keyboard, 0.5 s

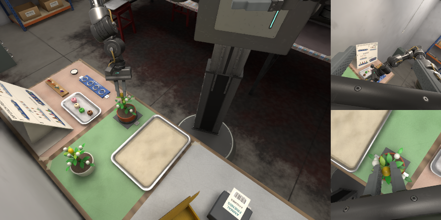R -204 673 596, 3 90 -44, -100 0 -7, 17. L 158 172 476, -99 7 14, 11 -27 96, 110. Camera 865, 0 80 60, 100 0 0

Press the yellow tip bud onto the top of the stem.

R> a1 f13 w1 i1 x17
